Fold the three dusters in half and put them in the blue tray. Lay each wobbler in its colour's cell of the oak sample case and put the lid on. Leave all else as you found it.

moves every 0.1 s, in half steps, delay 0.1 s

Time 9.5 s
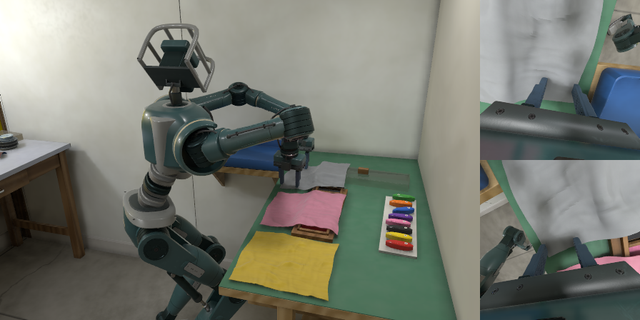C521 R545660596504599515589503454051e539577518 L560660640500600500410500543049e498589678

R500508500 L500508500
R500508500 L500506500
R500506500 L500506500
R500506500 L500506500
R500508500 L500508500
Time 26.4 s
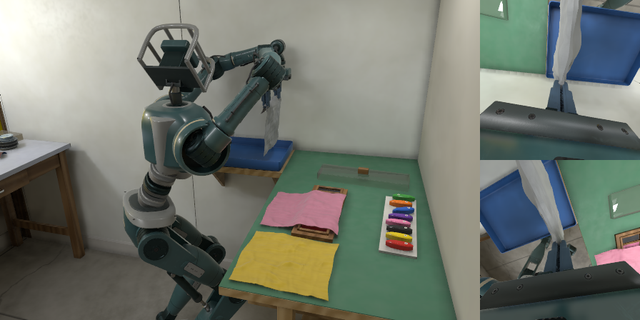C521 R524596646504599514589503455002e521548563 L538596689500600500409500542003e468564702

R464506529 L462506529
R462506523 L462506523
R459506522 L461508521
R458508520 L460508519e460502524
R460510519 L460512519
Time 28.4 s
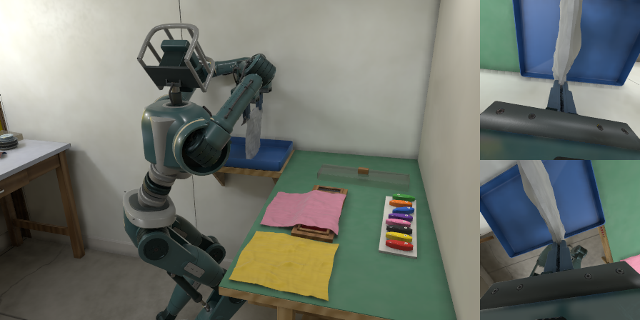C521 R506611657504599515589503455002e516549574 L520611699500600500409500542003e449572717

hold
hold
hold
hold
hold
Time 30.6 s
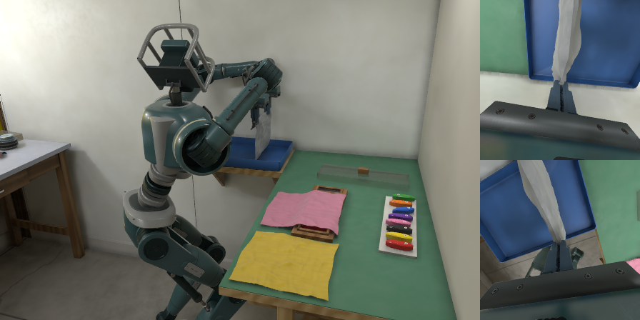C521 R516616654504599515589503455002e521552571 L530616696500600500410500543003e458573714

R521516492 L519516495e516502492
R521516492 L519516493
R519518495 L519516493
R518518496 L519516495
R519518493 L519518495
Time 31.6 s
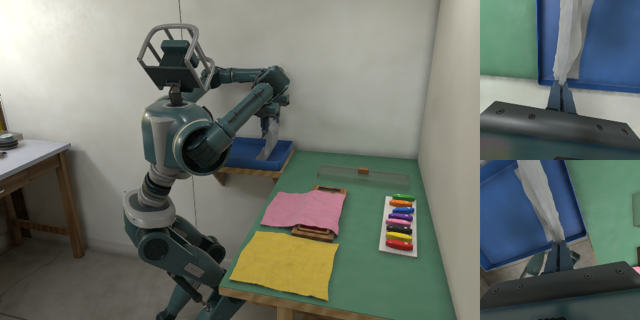C521 R526625651504599515589503455002e527557569 L540626693500600500410500543003e467576710

R517518494 L517520494
R518518496 L517518494
R518520496 L518518496
R515522494 L516522496
R513522495 L513524495
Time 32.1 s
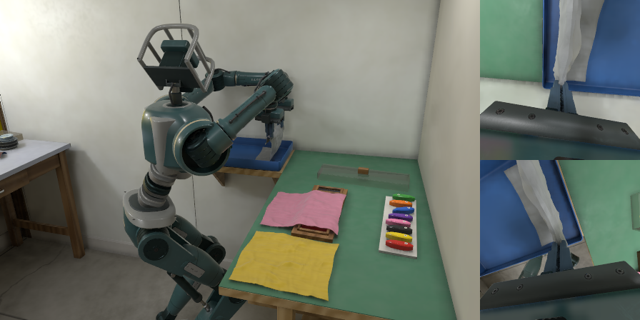C521 R531631649505599515589503454002e529560567 L545631692500600500410500543003e472578708

R509522496 L509522496
R507524497 L507524497
R506526498 L506526498
R506526498 L506524498
R504520499 L504520499
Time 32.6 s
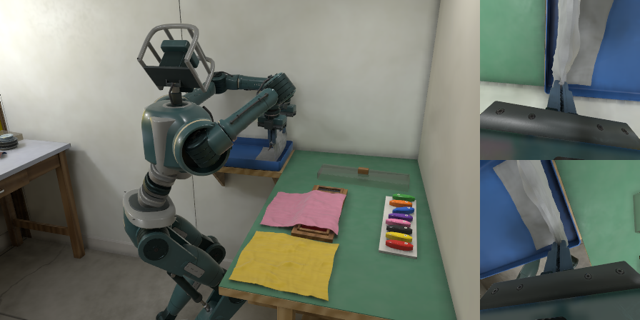C521 R533638648505599515589503454002e532563567 L548638691500600500410500543003e475582707

R502514499e498500505 L504514499
R502508499 L502508499
hold
R500500500
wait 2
R496504501 L496504501
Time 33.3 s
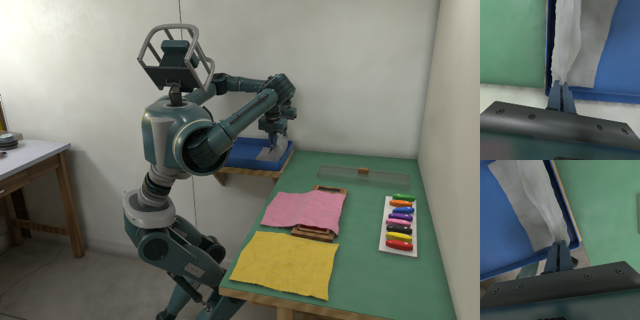C521 R534640648505599515589503454002e531563568 L548640691500600500410500543003e475583707

R494508502 L493508503
R491514504 L491514504
R489518504498500501500 L489518506
R489520504 L487518505e488500509
R487518505 L485518506e488498509
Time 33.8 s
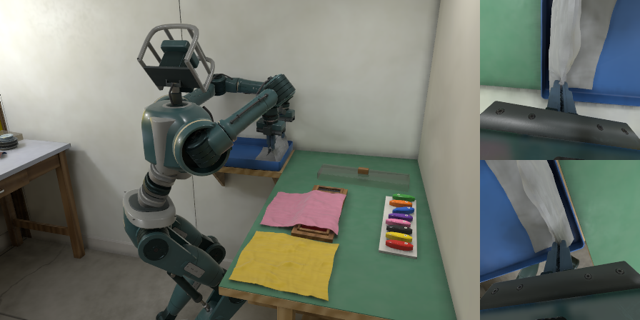C521 R531643649505599515589503454002e531564569 L546643692500600500410500543003e474584708

R487518505 L485516506
R487518505 L485518506
R485518506 L485518506
R482516504 L485516506
R482516504 L482516504498500501500
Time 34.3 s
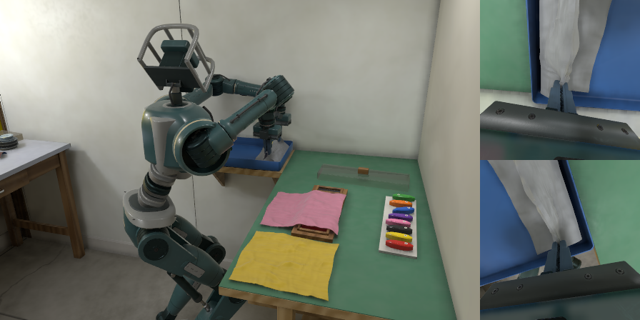C521 R528648650505599515589503454002e531565573 L542648693500600500410500543003e470584711

R484516504 L482516504
R483514506 L483516506
R483514506 L483516506
R482516504 L484516504
R486518503 L486518503
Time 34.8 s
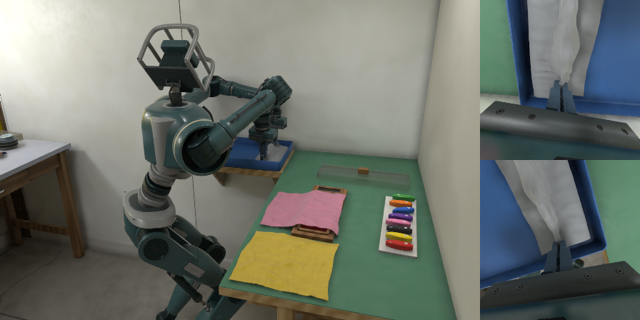C521 R523653652505599514589502454002e529566576 L537653695500600499410500543003e466586715

R491520504 L491520504
R496522501 L494520502
R500518500 L500518500
R502512499 L502514499
R500506500
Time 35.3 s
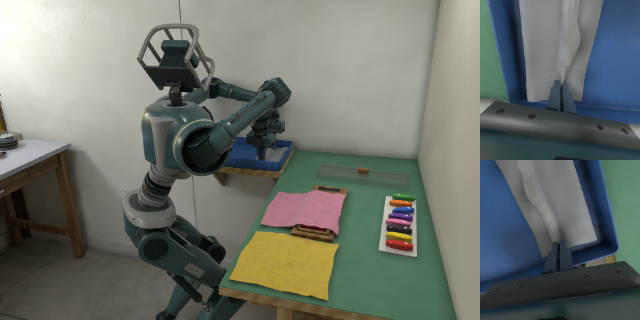C521 R522657652505599514589502454002e529568578 L536657695500600499410500543003e465588715

R500502500
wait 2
L500500500
R502504499 L502504499
R502506499 L502506499
R502506499 L502506499
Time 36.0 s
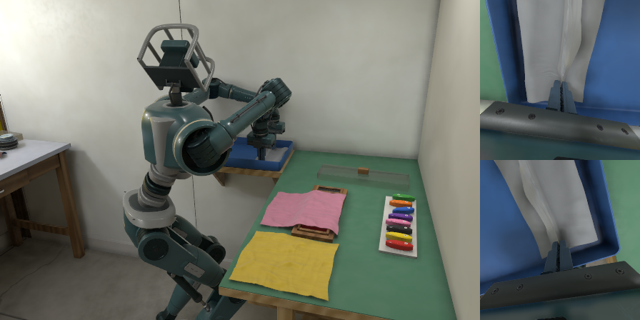C521 R522658652505599515589502454002e530569578 L536658695500600499410500543003e466589715

R502506499 L502506499
R502506499 L502506499
R502506499 L502506499502500499500
R502506499 L502506499
R502506499 L502506499
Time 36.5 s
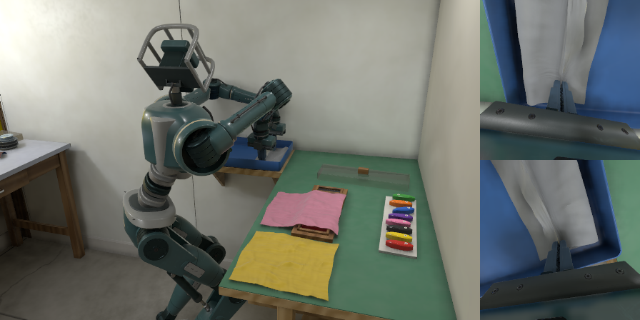C521 R522660652505599514589502454002e530570579 L537660695500600500410500543003e466589715

R502506499 L503506501
R502506499 L502506499
R502506499 L502506499
R502506499 L502506499
R500500500 L500500500
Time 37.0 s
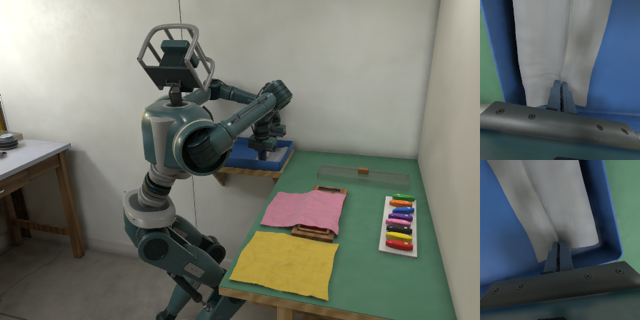C521 R523661652505599515589503454002e530570579 L537661695500600500410500543003e467590715

hold
hold
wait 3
R500500500500500500509 L500500500500500500512
R498500501 L496500501
R494500502500498500511 L493500503500500500523
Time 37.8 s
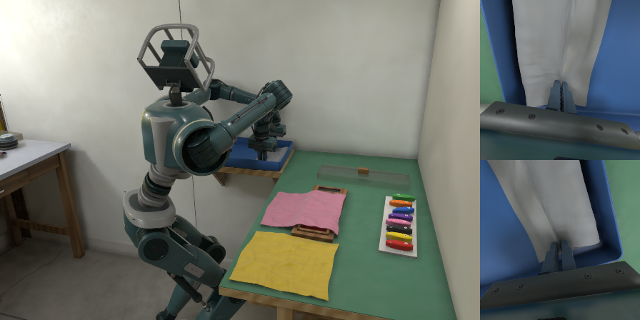C521 R523661652505599515589503454011e530570579 L537661695500600500410500543011e467590715

R491500504 L489500504
R491502504500500500508 L487500505500500500516
R491502504 L487502505
R491502504500500500508 L489502504500500500514
R491502504 L488502502
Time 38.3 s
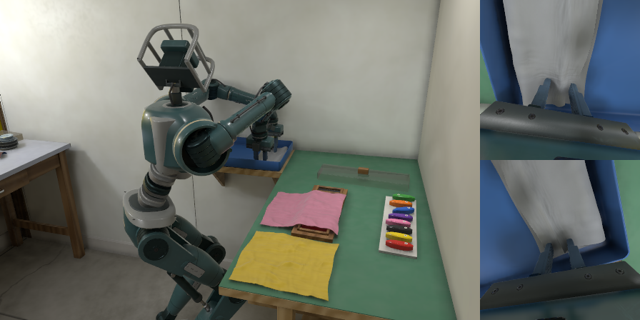C521 R520661653505599515589502455035e529570580 L534661696500600500410500543045e464590717

R492502501 L486502503
R494500500 L491502504
R496502501
L498502501
hold
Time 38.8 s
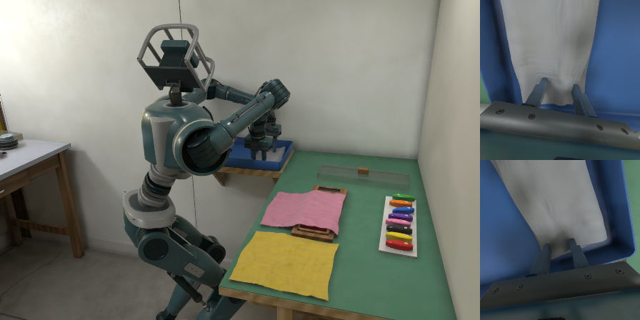C521 R519661653505599515589502455035e529570581 L532661696500600500410500543048e462590717

hold
R500496500501500502503 L500496500
R502488499501500502507 L500488500
R502480499 L502480499
R502472499502500499504 L502474499
R500470500 L500470500
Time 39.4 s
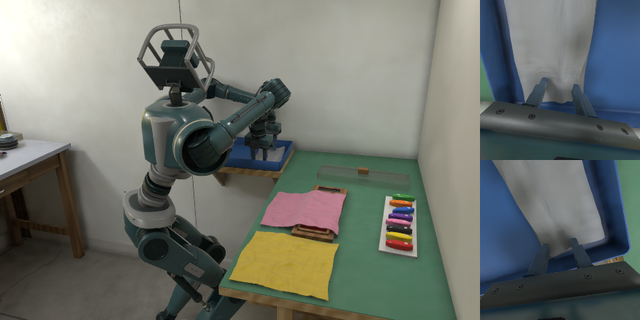C521 R519658653504599515589503455046e529569580 L532658696500600500410500543048e462589718

R500470500500502500503 L500470500498500501500
R501470497 L503470497
R502466495 L505468496
R503458490 L507458491
R504450488 L508450488
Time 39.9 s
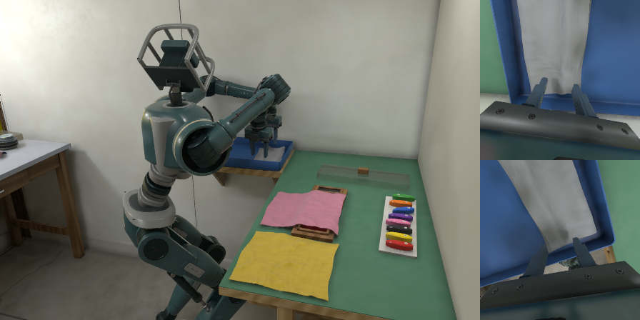C521 R519648652504599515589503454049e528564575 L532648695500600499410500543048e461585717

R504446483 L510444486
R506448483 L510446486
R505456485 L508456488
R503470490 L505470492e507478489
R500484496 L504484494e504484492
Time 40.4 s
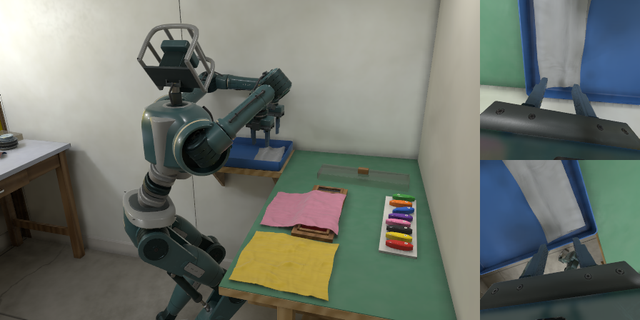C521 R520636648504599515589503454049e528559568 L535636692500600500410500543048e463580714

Le503496497
hold
hold
R500500496 L498512507504498499500
R500500489 L495526515507496497491
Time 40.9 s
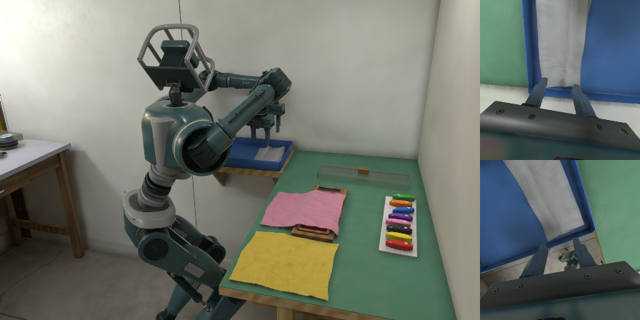C521 R520635648504599515589503454049e528559568 L535635692500600500410500543048e463579714

R499500481 L491542522511492496500
R498500477 L491550527515490494490
R497500475 L492556529515490494500
R497500475499498498500 L492556529515492494500
R498500477 L491548522511494496500
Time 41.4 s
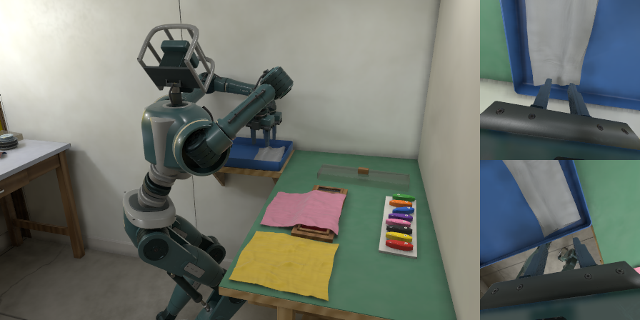C521 R520635642505599515589503454049e529557563 L533649699504599513406499535032e461584717

R499500481 L495538515507496497500
R501498485 L498532507
R500500487 L499530503502500499497
R499500492 L498524501
R500500494 L498516501
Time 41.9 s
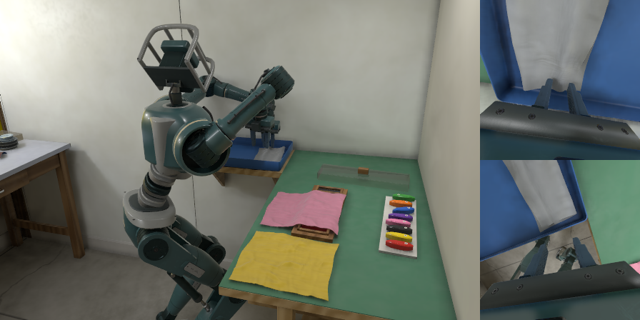C521 R520635638505599515589503455049e529556559 L532658701506598517406499533029e461587717

L500508500
hold
R500500500
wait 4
L500504500
L500506500
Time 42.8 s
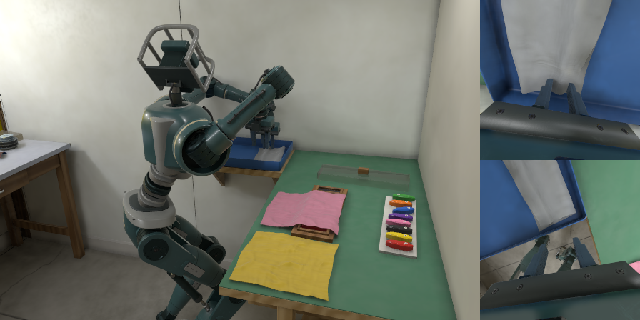C521 R520635637505599515589503455049e529556559 L532659701506598517406500533029e461587717

L500508500
L500506500498498501500
L500506500
L500506500500500500500
L500506500
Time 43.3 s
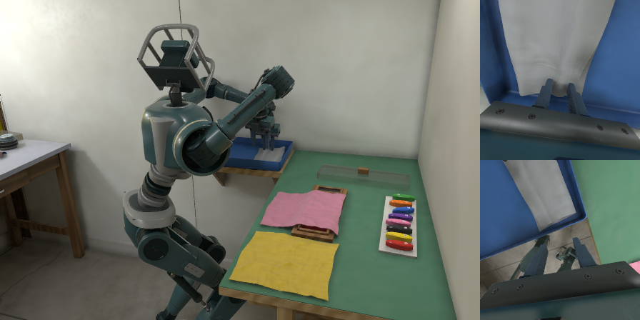C521 R520635637505599515589503455049e529556559 L532661701505599516406500533029e461588717

L500500500500500500500
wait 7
L500502500
hold
L500502500500500500508
L496502501
L494504502500500500513
L493502503
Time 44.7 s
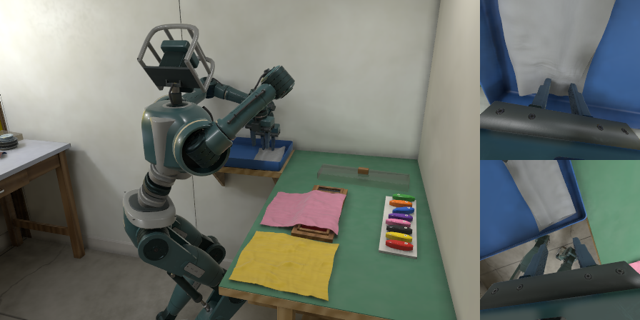C521 R520635637505599515589503455049e529556559 L532661701505599516406500533041e461588718

L493502503
L494504502
hold
hold
L498496501
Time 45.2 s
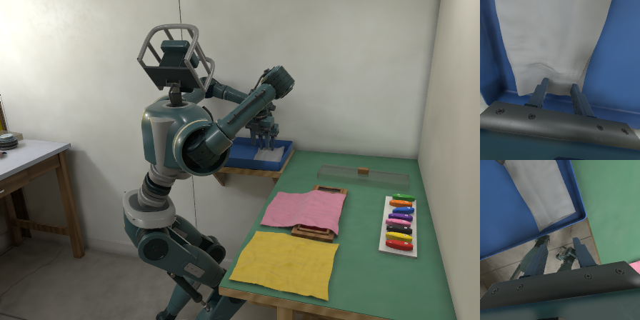C521 R520635637505599515589503455049e529556559 L531661702505598516405500533043e460588718

R502500499500500500497 L499490498
R501500497 L501480497
R502500495 L500472496
R502500495 L500470496
R503500497 L500470494498500501500
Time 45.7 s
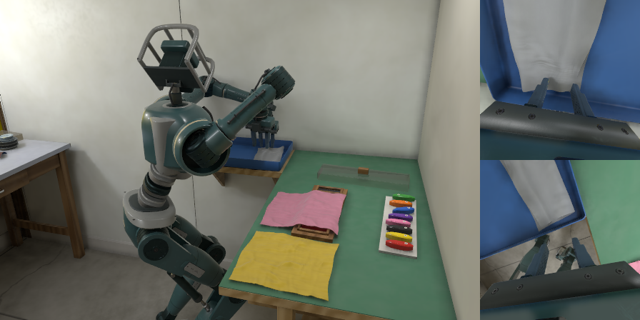C521 R520635636505599515589503455046e529556558 L530656701505598516406500533044e459586718

R504500494 L501460487493504503500
R507500491 L499450479488510507503
R509500490 L498444473484512508500
R507500491 L500444472483510506500
R506502493 L500454478485508506500
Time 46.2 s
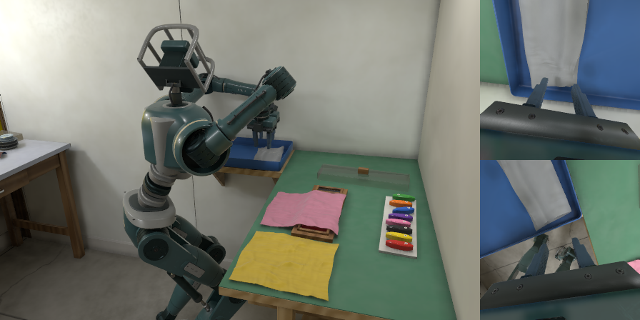C521 R522635634505599515589503455046e530556556 L530642695501600505408499540047e459583717

R504500494 L500468483489506504500
R503500497 L501484491494504502500
L501494497
hold
hold
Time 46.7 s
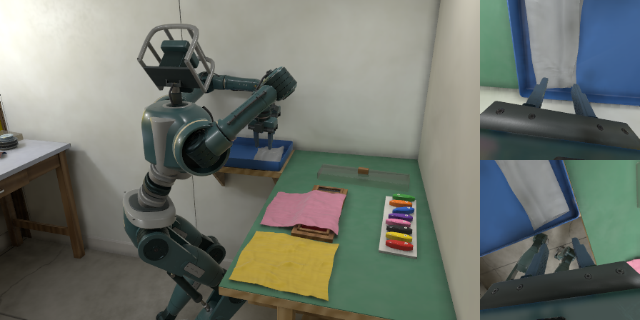C521 R523635634505599515589503455046e530556555 L530638693499600500410500543047e459582717

R510502492500498500500 L508502486500498500500
R521504482500496500500 L519504470500496500500e526490484
R533508468500494500500 L532504449500494500500
R539510462500494500500 L543502437502492499500
R542510459500492500500 L545506432500492500500
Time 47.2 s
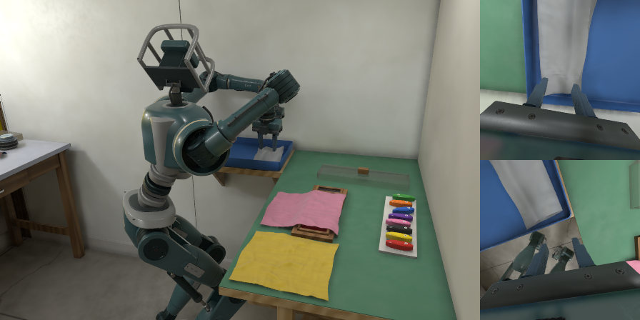C521 R529636628504599515591503458046e533558548 L536638683499600500408499539047e467580712

R543510456500492500500 L544506430500492500500
R544510458500492500500 L544504430500492500500
R546510457500492500500 L544504430499492498500
R546510457500492500500 L545506432499490498500e549494448
R542510459500492500500 L544504435499492498500e548496446
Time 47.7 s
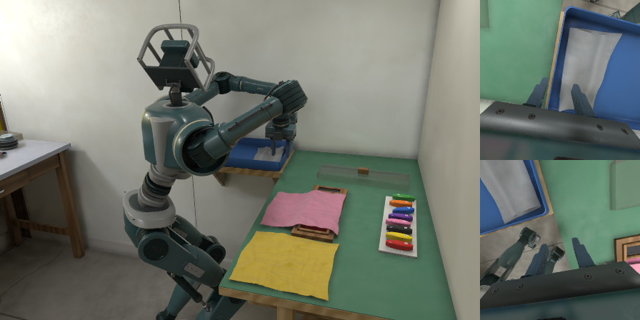C521 R541639616503599516594503465046e536564535 L548640665499600500405500531047e482580699

R535508468500494500500 L535502446502494499500
R526506478497496499500 L524504461500496500500
R513502489 L512502481
R503500497500498500500 L504500494499498498500
hold
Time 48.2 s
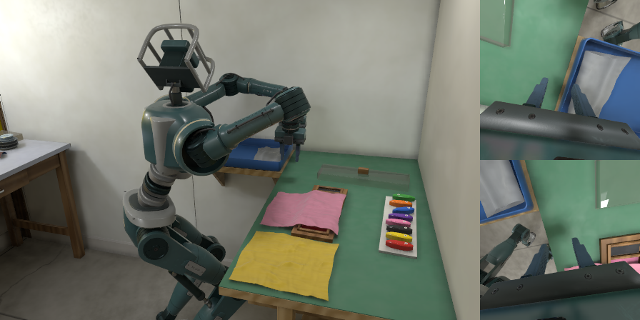C521 R547640611502599515595502469046e537566530 L554640656499600500404499528047e489580691

hold
hold
B498497499
B494493497
B490487495
B486482492
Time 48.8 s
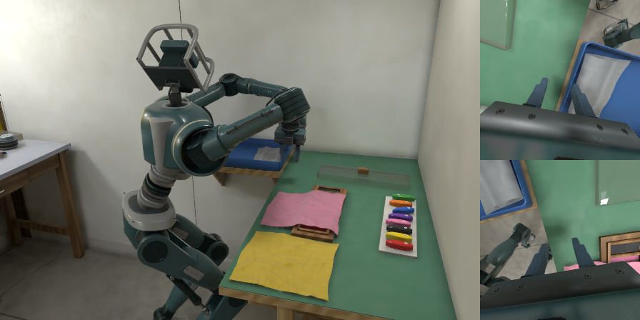C521 R546640608502599515595503469046e536567528 L554640653500600500404500528047e488580690

B482478490
B479474489
B477470488
B474467487
B473466485
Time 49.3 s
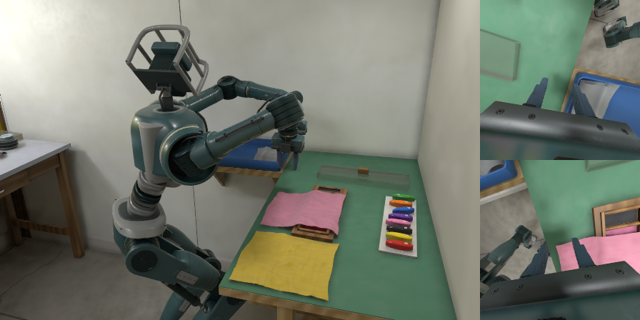C521 R541640584503599515593503464046e527567504 L551640629500600500405500533047e487580668

B471464485
B471464484
B471464485
B472465485
B473466486
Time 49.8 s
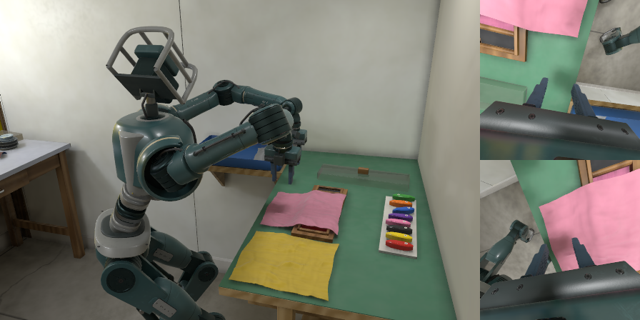C521 R533640558504599515591503459046e517567481 L545640601500600500407500537047e484580646

B475468486
B478472488
B481476490
B484480492
B488484493
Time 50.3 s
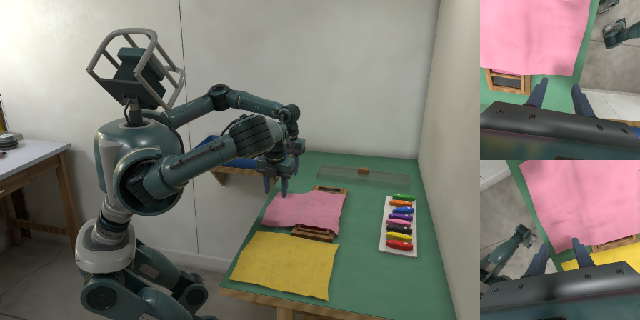C521 R526640534504599515589503455046e506567457 L540640577500600500409500542047e481580624

B492489495
B496495498
hold
hold
hold
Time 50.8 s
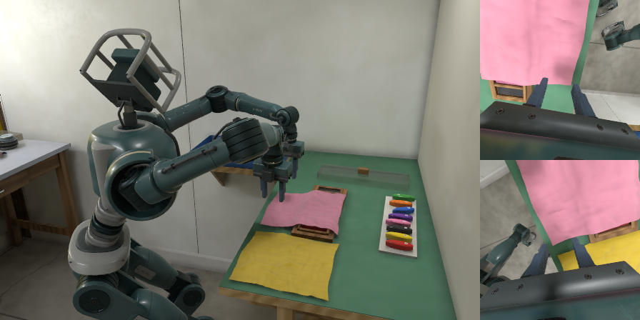C521 R524640529505599515589503454046e502567450 L538640572500600500410500543047e479580617

hold
R500502500 L500502500
R498510501 L498510501
R496520501500500500497 L496520501500500500497
R496534501 L496532501
R496542501500500500497 L494542502
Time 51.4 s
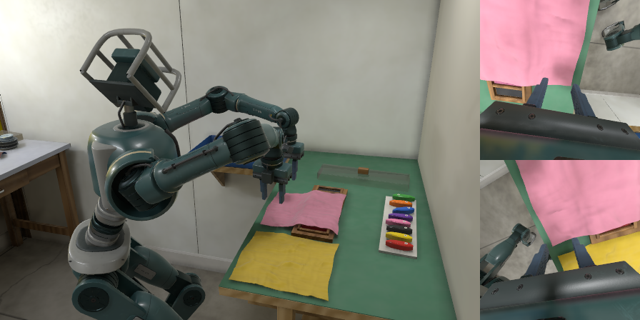C521 R523643529505599515589503454043e503568451 L538643572500600500409500543044e480582618

R496546501 L495546504
R496544501 L495544504
R496538501 L496538501
R496532501 L498532501
R498530501 L498530501
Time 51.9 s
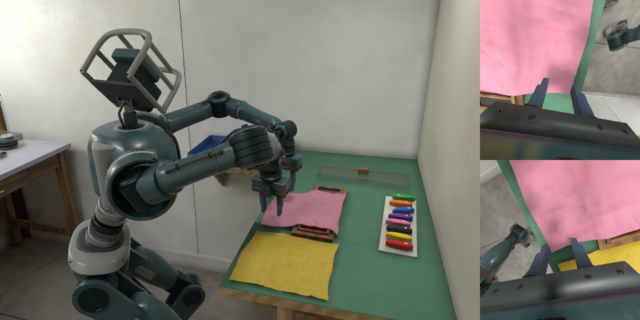C521 R523654529504599515589503454042e506572453 L537654573500600500410500543044e480587620

R500530500 L500530500
R500524500 L500524500
R500516500 L500516500
R500508500 L500508500
hold
